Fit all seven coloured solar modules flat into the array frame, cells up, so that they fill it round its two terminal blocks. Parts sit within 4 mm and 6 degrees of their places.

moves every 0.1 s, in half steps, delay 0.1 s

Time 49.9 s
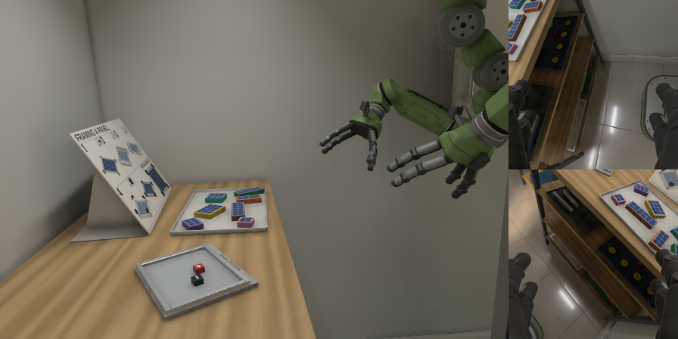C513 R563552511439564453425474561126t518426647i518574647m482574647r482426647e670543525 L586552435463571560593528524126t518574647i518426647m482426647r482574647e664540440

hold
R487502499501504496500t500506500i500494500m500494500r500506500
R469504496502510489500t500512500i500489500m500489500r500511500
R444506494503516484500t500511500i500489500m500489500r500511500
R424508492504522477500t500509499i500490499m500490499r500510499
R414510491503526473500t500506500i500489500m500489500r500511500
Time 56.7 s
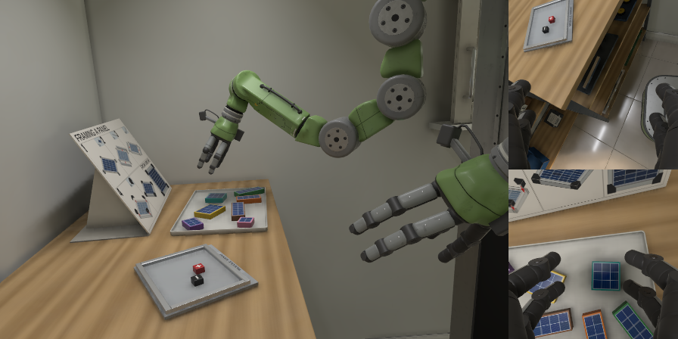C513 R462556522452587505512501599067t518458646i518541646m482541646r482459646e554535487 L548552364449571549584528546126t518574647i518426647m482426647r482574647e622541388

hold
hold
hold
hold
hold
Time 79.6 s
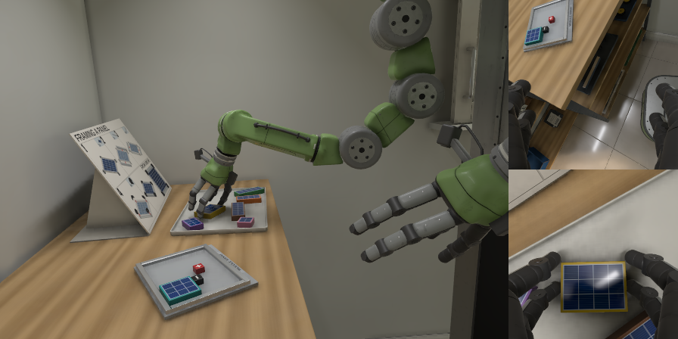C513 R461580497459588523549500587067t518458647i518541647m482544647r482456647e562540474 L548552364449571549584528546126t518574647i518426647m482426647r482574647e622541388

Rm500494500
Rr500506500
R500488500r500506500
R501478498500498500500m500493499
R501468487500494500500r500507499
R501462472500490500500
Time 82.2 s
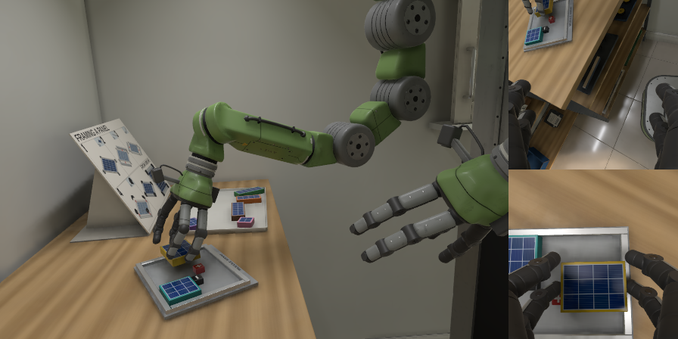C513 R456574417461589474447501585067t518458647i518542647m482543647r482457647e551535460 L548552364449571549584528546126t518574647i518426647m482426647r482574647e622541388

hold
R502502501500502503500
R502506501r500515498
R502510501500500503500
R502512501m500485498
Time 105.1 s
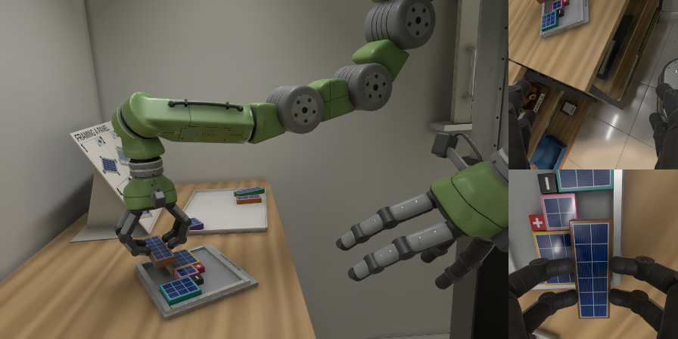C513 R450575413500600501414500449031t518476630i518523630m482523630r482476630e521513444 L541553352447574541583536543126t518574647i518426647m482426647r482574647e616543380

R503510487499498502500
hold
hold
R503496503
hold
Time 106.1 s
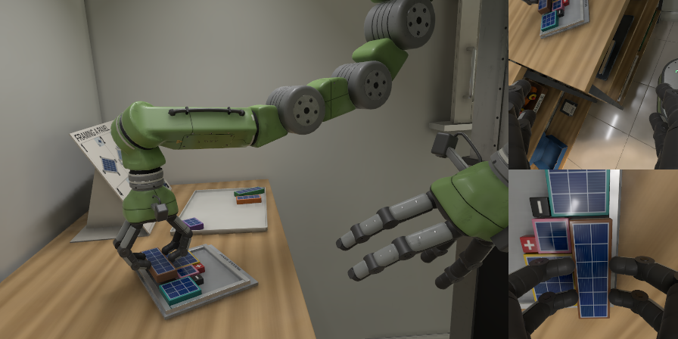C513 R450579409500600500415500448031t518476630i518523630m482523630r482476630e520513442 L541553352447574541583536543126t518574647i518426647m482426647r482574647e616543380

R504510501
R507504501
R506504502
R504506501t500503498i500493497m500493497r500508496
R502506501t500501499i500498499m500498499r500503499
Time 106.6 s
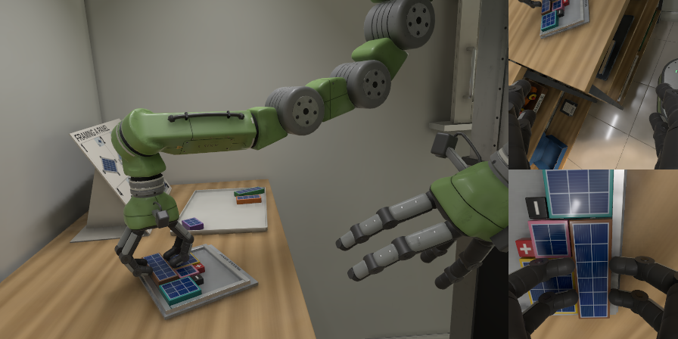C513 R451581409501600500415501448031t518476630i518523630m482523630r482476630e520513442 L541553352447574541583536543126t518574647i518426647m482426647r482574647e616543380

R502502501t500499500i500501500m500501500r500499500
Rt500498500
Rt500497500i500503500m500502500r500497500
Rt500497500i500503500m500503500r500496500
Rt500496500i500506500m500505500r500495500
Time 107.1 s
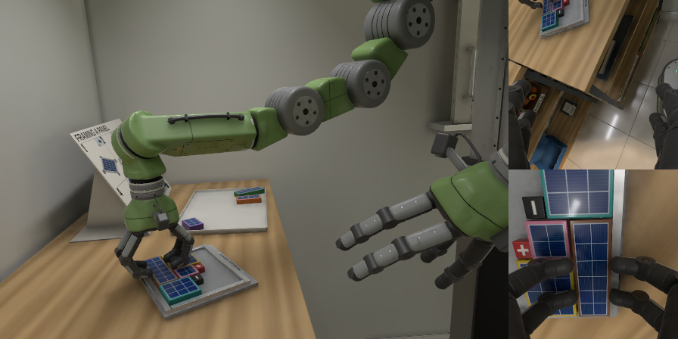C513 R451582409501600500415501448034t518474630i518524630m482524630r482476630e520513442 L541553352447574541583536543126t518574647i518426647m482426647r482574647e616543380

Rm500505500r500495500
Rt500498501r500496501
Rr500497501
hold
Rr500498501
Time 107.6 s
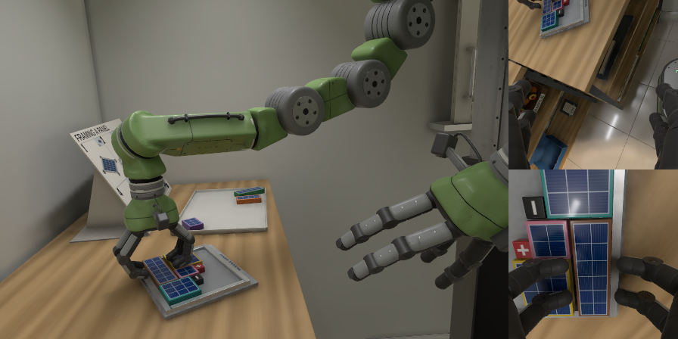C513 R451582409501600500415501448044t518470631i518530630m482529630r482470630e520513442 L541553352447574541583536543126t518574647i518426647m482426647r482574647e616543380

Rm500500501r500498501
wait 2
R503488503r500498501
R500476506t500501499m500499499r500499500
R487468523496500499500t500501500i500499501m500499500r500502500
R475466547491500495500
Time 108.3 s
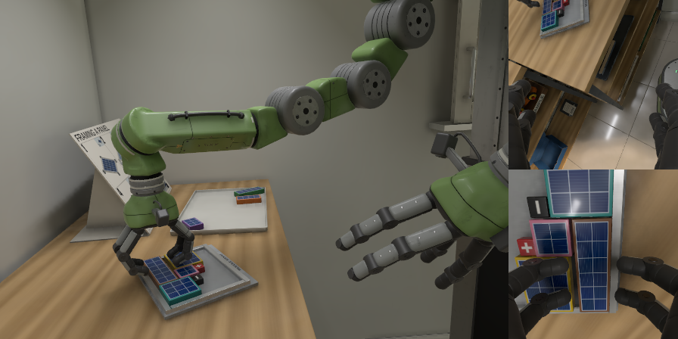C513 R450580409501600500415501448044t518470631i518530630m482530631r482469631e520513442 L541553352447574541583536543126t518574647i518426647m482426647r482574647e616543380

R465472576484498491500i500499500
R467482598481498488500
R480490610479500487500
R493492614478500486500
R512496614478498486500
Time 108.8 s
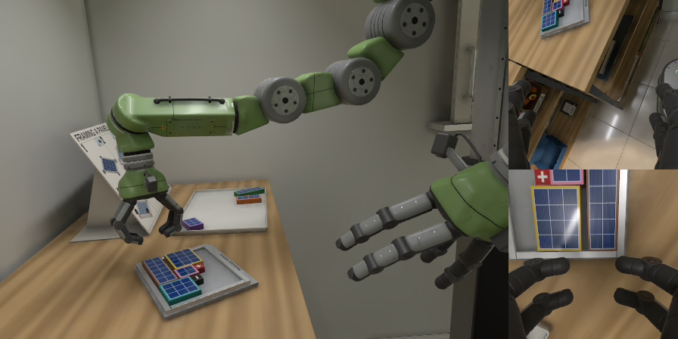C513 R443574430509599486415500447042t518471631i518529630m482529631r482471631e513508455 L541553352447574541583536543126t518574647i518426647m482426647r482574647e616543380

R525496610478498486500
R541502605479500487500
R550504597481500488500
R556512581484500488500
R554516563487498491500
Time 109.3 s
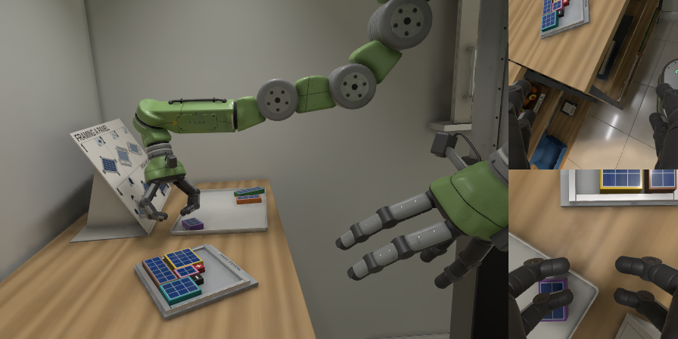C513 R450574458521592467416500446042t518471631i518529630m482529631r482471631e514509475 L541553352447574541583536543126t518574647i518426647m482426647r482574647e616543380

R539522537492498493500
R521522516
R509514505498500499500
hold
R501498498
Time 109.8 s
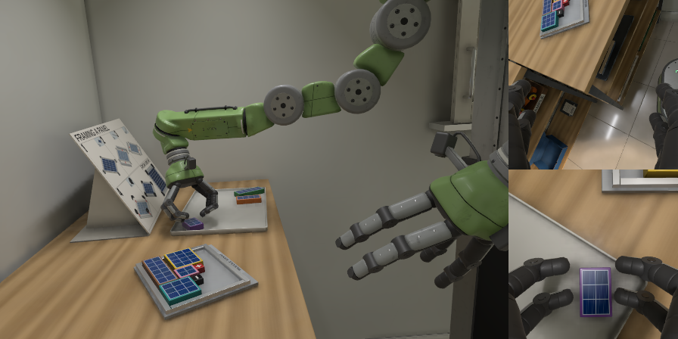C513 R459579468525588460416500446042t518471631i518529630m482529631r482471631e518512481 L541553352447574541583536543126t518574647i518426647m482426647r482574647e616543380

hold
hold
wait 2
R503496497
hold
R504498498
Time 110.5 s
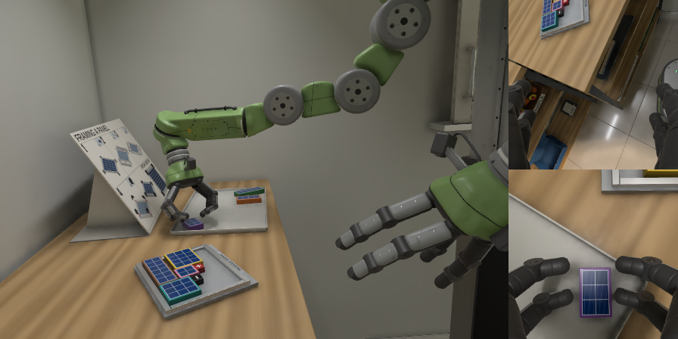C513 R459579468525588460416500446042t518471631i518529630m482529631r482471631e518512481 L541553352447574541583536543126t518574647i518426647m482426647r482574647e616543380

hold
hold
R500504500
R498510499
R498510499
R503506500
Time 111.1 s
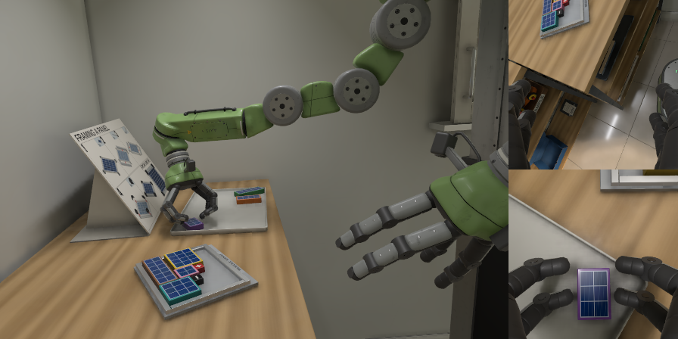C513 R458581467526588460416500446042t518471631i518529630m482529631r482471631e518513481 L541553352447574541583536543126t518574647i518426647m482426647r482574647e616543380

hold
hold
hold
Rt500503500i500497500m500497500r500503500
R501500498t500505500i500495500m500495500r500505500
Rm500495500r500505500
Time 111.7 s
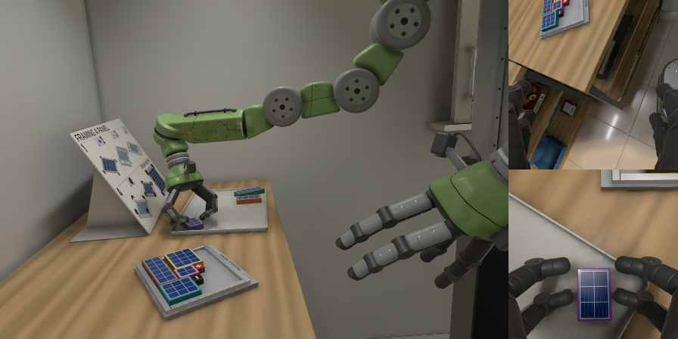C513 R458581468525588460416500446039t518472631i518527630m482527631r482472631e518513481 L541553352447574541583536543126t518574647i518426647m482426647r482574647e616543380

Rt500503500i500495500m500495500r500505500
Rt500502500
Rt500502500m500500499r500500499
Rt500499500m500497499r500503499
Rt500501498i500495498m500493497r500507497
hold
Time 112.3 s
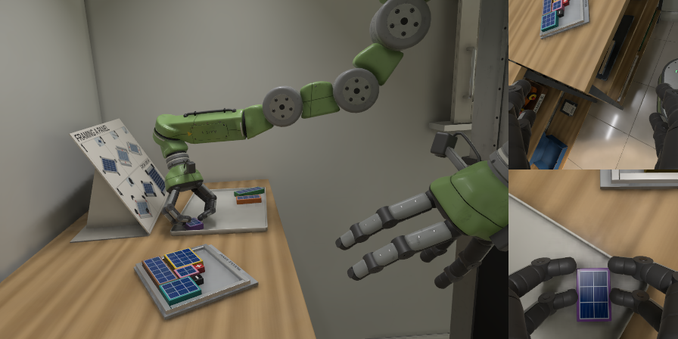C513 R458581467525588460416500446029t518477631i518522630m482524631r482476631e518513481 L541553352447574541583536543126t518574647i518426647m482426647r482574647e616543380

Rt500502499i500495498m500493498r500507498
Rt500502500i500497499m500492498r500508498
Rt500502500i500497499m500491497r500509497
Rt500500501i500505502m500498500r500502500
hold
hold
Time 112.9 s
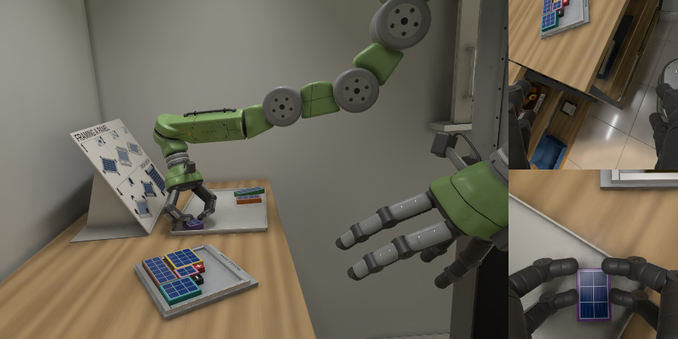C513 R458581467525588460416500446021t518479629i518516628m482523631r482477631e518513481 L541553352447574541583536543126t518574647i518426647m482426647r482574647e616543380

R503490500r500503499
R504480498501502498500m500497499
R504468493500506500500
R507462483500510500500r500503499
R511468467500520500500m500496498r500504499
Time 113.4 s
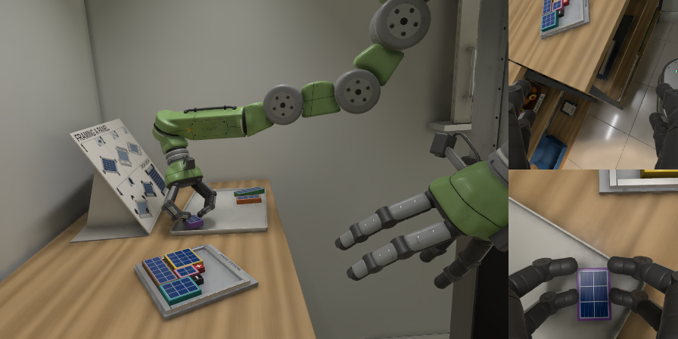C513 R458577466524588460414500448027t518478630i518521630m482523631r482477631e520511480 L541553352447574541583536543126t518574647i518426647m482426647r482574647e616543380

R514478454500530500500
R517484448500536500500
R516488445500538500500m500495498
R515492447500538500500r500505498
R515494447498536499500
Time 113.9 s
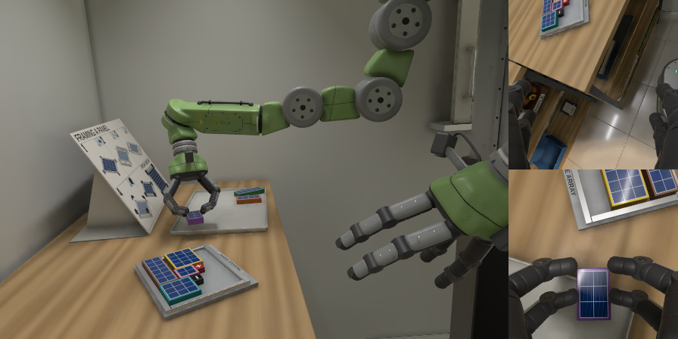C513 R461572455513589456404500473027t518478630i518521630m482523631r482477631e530514476 L541553352447574541583536543126t518574647i518426647m482426647r482574647e616543380

R514496448498536499500
R514498448500538500500m500494498r500506498e548524481
R515498449499538502500e548526481
R515496449499536502500e547520483
R515496449500536500500r500507497e543514482
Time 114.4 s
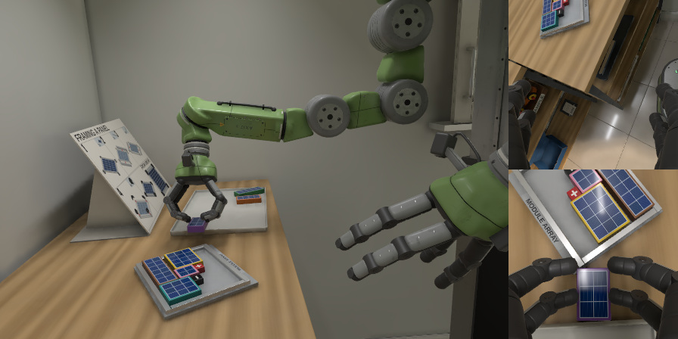C513 R464572441497589454400500508027t518478630i518521630m482523631r482477631e543520471 L541553352447574541583536543126t518574647i518426647m482426647r482574647e616544380

R515498449500536500500m500493498e541514483
R515500449500536500500
R515500449500538500500
R514498451499538502500m500493497r500508496
R515500452499536502500
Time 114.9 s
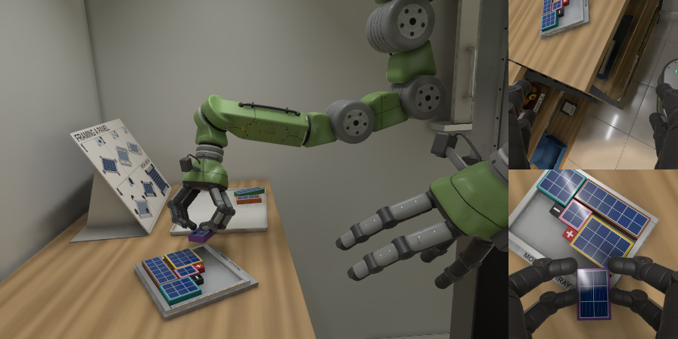C513 R467571427481589458409500542027t518478630i518521630m482523632r482477631e555523466 L541553352447574541583536543126t518574647i518426647m482426647r482574647e616544380

R515500452500536500500m500492496
R515502452500536500500
R515502452500538500500r500508496
R517504454500538500500m500491496r500509496
R516502458499532502500
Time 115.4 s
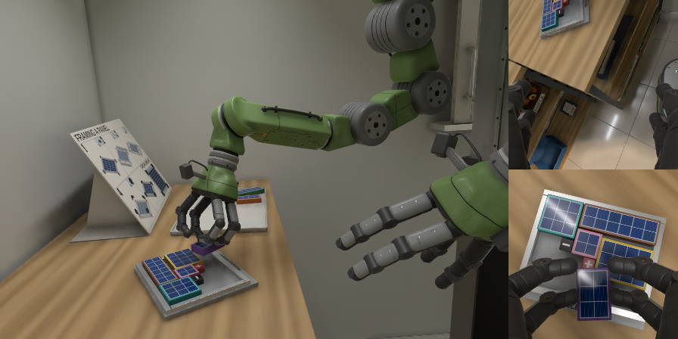C513 R470572414468589468429500570027t518478630i518521630m482523631r482477631e562524463 L541553352447574541583536543126t518574647i518426647m482426647r482574647e616544379

R513506464499528502500
R510510474500520500500m500490495
R508512485500512500500r500510496
R504508495
hold
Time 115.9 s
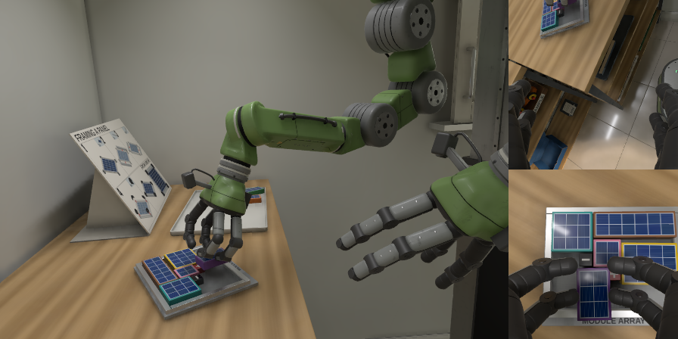C513 R473574405461589476447500585027t518478630i518521630m482523631r482477631e564525460 L541553352447574541583536543126t518574647i518426647m482426647r482574647e616544379

R502498501500500500500
Rm500489494r500511495
hold
hold
hold
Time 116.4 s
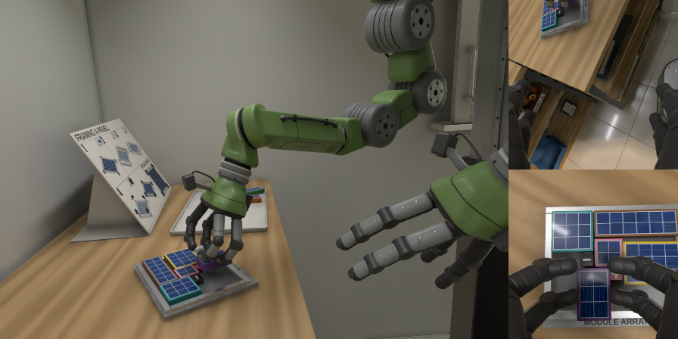C513 R473575405461589476447500585027t518478630i518521630m482523631r482477631e564525460 L541553352447574541583536543126t518574647i518426647m482426647r482574647e616544380

R500500503r500512494
Rm500488494
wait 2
R504502501501500498500r500513494
R504508501500500497500m500487494
R504512501
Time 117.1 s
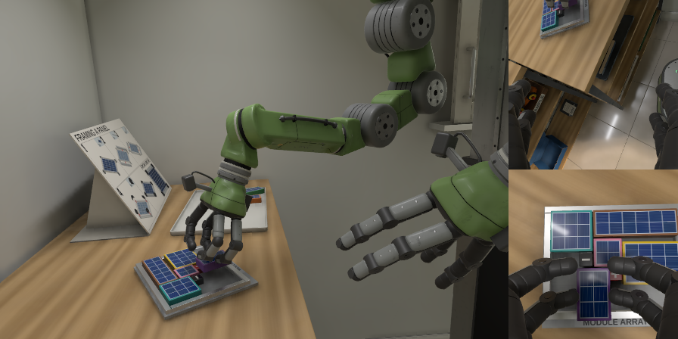C513 R473575405461589476447500585027t518478630i518521630m482523631r482477631e564525460 L541553352447574541583536543126t518574647i518426647m482426647r482574647e616544379

R502512501
R500510500r500514493
R498506499m500486493
R500506500
R502508501
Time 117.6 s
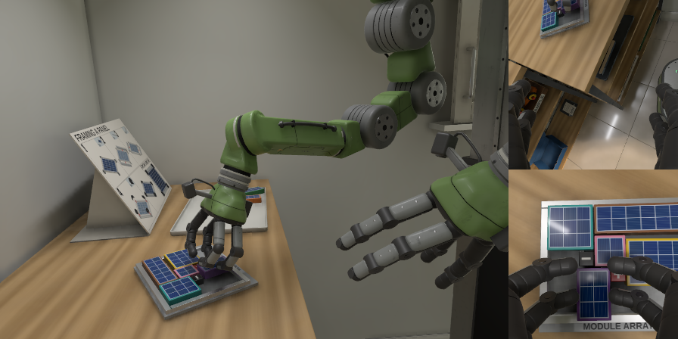C513 R473578405462589476447501585027t518478630i518521630m482523631r482477631e563526460 L541553352447574541583536543126t518574647i518426647m482426647r482574647e616544379

R502508501
R500506503t500497500i500504500m500489493r500511493
R499504502t500491500i500509500m500495494r500505494
Rt500491501i500510501m500497495r500503495
Rt500494500i500507500m500499496r500501496
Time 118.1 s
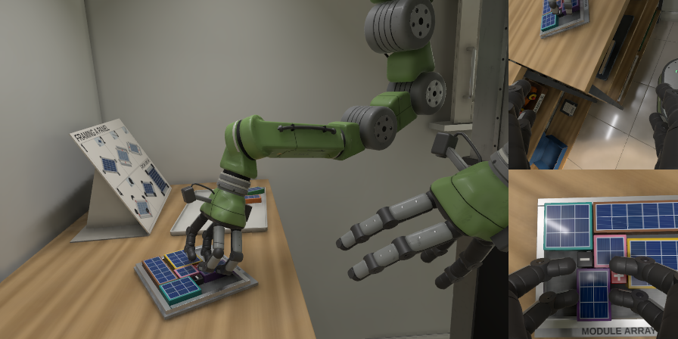C513 R473580405462589476447501585034t518475630i518525630m482523630r482477630e563526460 L541553352447574541583536543126t518574647i518426647m482426647r482574647e616544380

Rt500497501m500500498r500500498
Rt500499500m500501499r500499499
Rm500503501r500497500
Rm500505502r500495502
Rm500506503r500494503
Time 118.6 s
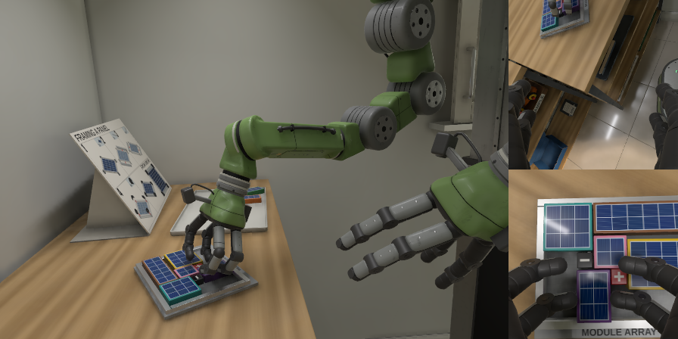C513 R473580405462589476447501585047t518468631i518531630m482525627r482475627e563526459 L541553352447574541583536543126t518574647i518426647m482426647r482574647e616544380

Rm500505503r500495503
hold
R502496501
R502486501
R502476504t500502499i500497500m500498500r500502500
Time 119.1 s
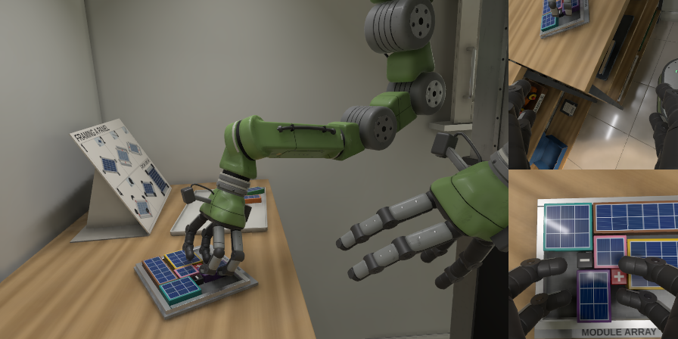C513 R473580405462589476447501585047t518468631i518531630m482531630r482469630e563526459 L541553352447574541583536543126t518574647i518426647m482426647r482574647e616544379

R496470523500502500500t500501500
R487468548500504500500t500504499i500492498m500492498r500507498
R482474575500508500500t500501500i500499500m500499500r500501500
R479482593500510500500r500499501
R480488602500512500500
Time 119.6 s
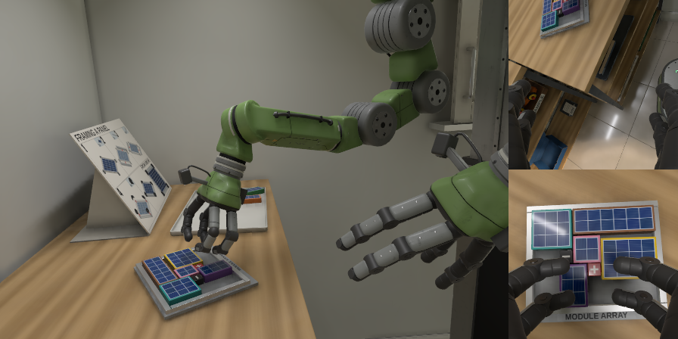C513 R469573417461589477451501587039t518471630i518527630m482527630r482473629e564524464 L541553352447574541583536543126t518574647i518426647m482426647r482574647e616544379

R481492603500512500500
R487494603503512500500
R491494601503512500500
R495496602502512501500e510510519 Le500498500
R501496605502512501500e510520516 Le500496500
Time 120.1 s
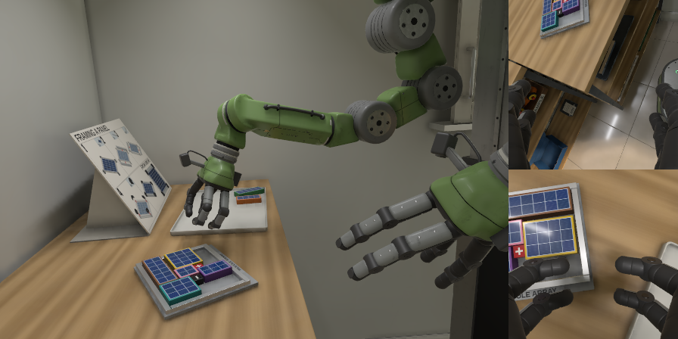C513 R465571445459589482460501592042t518471630i518528630m482528630r482471631e567525469 L541553352447574541583536543126t518574647i518426647m482426647r482574647e616543380

R507498604500512500500
R512498604500514500500
R516500602502514501500
R522502602503512500500
R528502599503512500500
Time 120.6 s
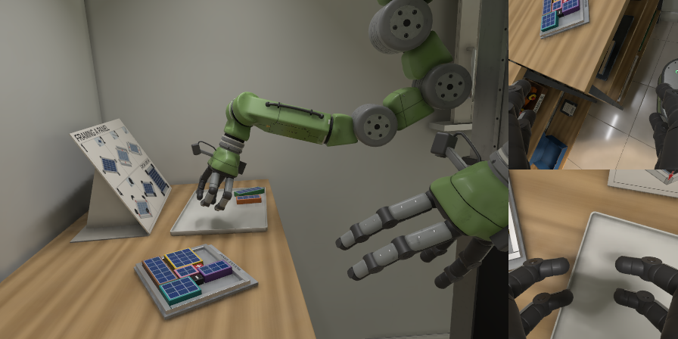C513 R467571471457589486470501595042t518471630i518528630m482528630r482471631e570527473 L541553352447574541583536543126t518574647i518426647m482426647r482574647e616543380

R533504599500512500500
R537506597500512500500
R540506597503512500500
R543508594503512500500
R545512591501512498500
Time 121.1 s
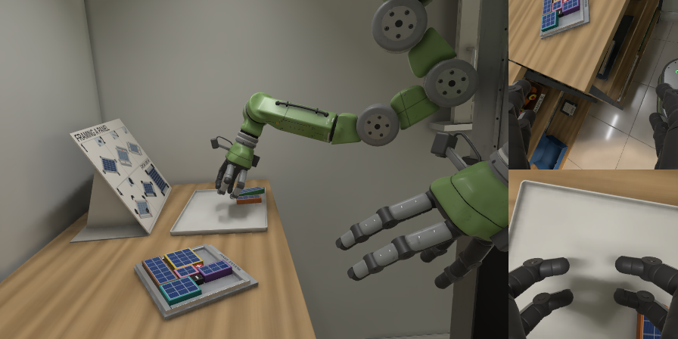C513 R477573500455589491482500598042t518471630i518528630m482528630r482471631e575527475 L541553352447574541583536543126t518574647i518426647m482426647r482574647e616543380

R543516581501510498500
R537520567500508500500
R524524542502506501500
R513522522
R508514507501502498500
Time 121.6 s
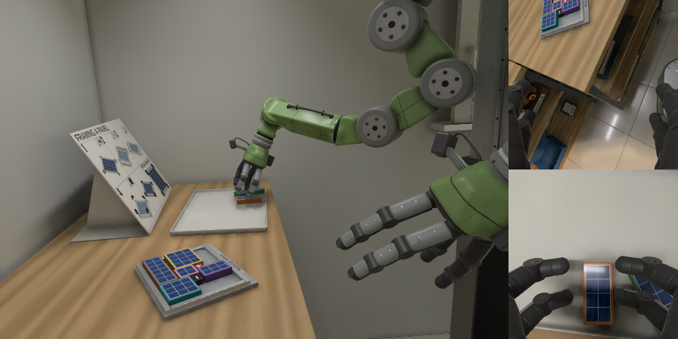C513 R486578518455589495489500599042t518471630i518528630m482528630r482471631e576529476 L541553352447574541583536543126t518574647i518426647m482426647r482574647e616543380

hold
hold
hold
R500498500
R500500500
R500506500
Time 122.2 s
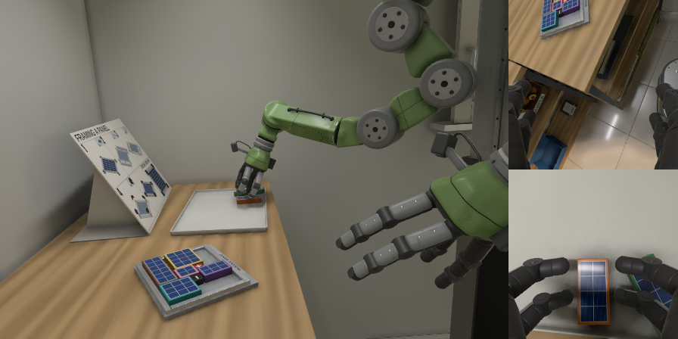C513 R486579518455589495489500599042t518471630i518528630m482528630r482471631e576529476 L541553352447574541583536543126t518574647i518426647m482426647r482574647e616543380

R501510498
R501510498
R503506500
hold
hold
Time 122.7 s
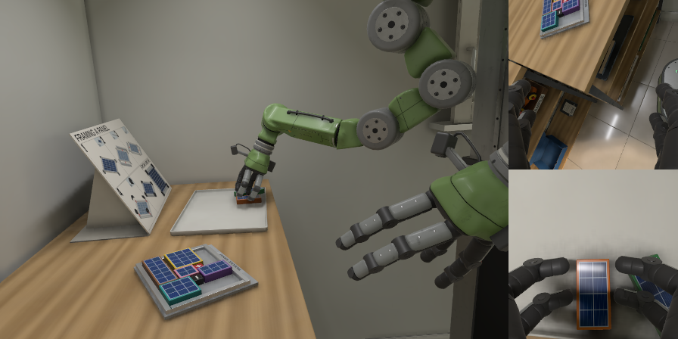C513 R486581518455589495489500599042t518471630i518528630m482528630r482471631e576530476 L541553352447574541583536543126t518574647i518426647m482426647r482574647e616543380

Rt500503500i500497500m500497500r500503500
R500500500t500506500i500495500m500495500r500505500
Rr500505500
Ri500495500m500495500r500505500
R503500500t500502500
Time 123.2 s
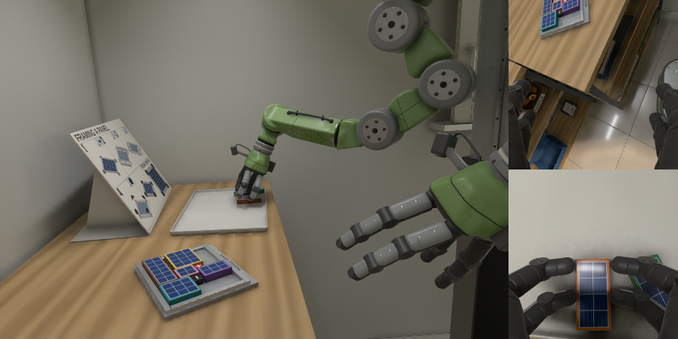C513 R486582518455589495489500599032t518476630i518524630m482524630r482475631e576530476 L541553352447574541583536543126t518574647i518426647m482426647r482574647e616543380

Rm500500501r500501500
Rt500498500m500498499r500503499
Rt500500499i500496498m500494497r500506497
hold
Rt500503499i500495498m500493498r500507498
hold
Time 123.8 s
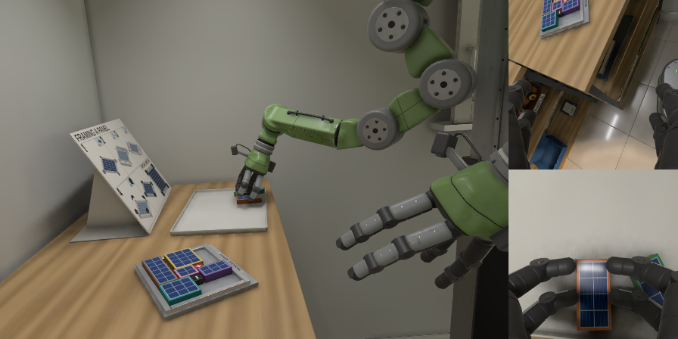C513 R486582518455589495489500599026t518477630i518519629m482523630r482477630e576530476 L541553352447574541583536543126t518574647i518426647m482426647r482574647e616543380

Ri500497500m500492498r500508498
Rt500502499i500497499m500491497r500509497
Rt500500501i500505502m500498500r500502500
hold
Rr500503500
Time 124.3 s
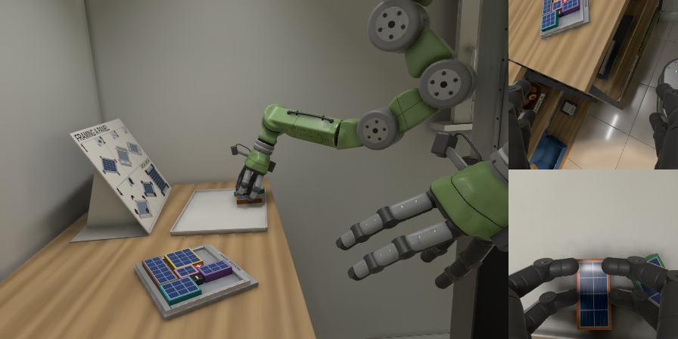C513 R486581518455589495489500599022t518479629i518517629m482523631r482477631e576530476 L541553352447574541583536543126t518574647i518426647m482426647r482574647e616543380

R500500500i500503501m500497500
R500492500
R500482500
R498468493m500496499r500504499
R493458483500498500500
